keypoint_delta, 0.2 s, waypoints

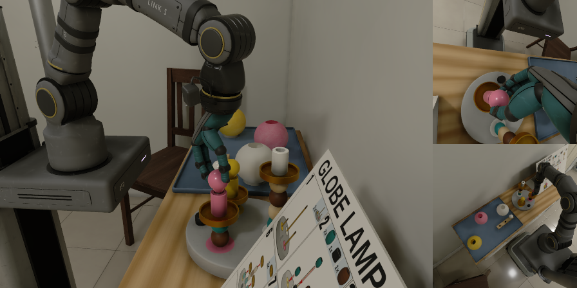R -4 247 466, 27 90 -35, -54 44 72, 26, tips 13 19 105, 18 58 106, 3 57 105. Base. Camera 410, -1 38 93, 100 3 0

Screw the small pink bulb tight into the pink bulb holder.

R508500505473506498497493482t501515496i500488497m501495499 B500500500
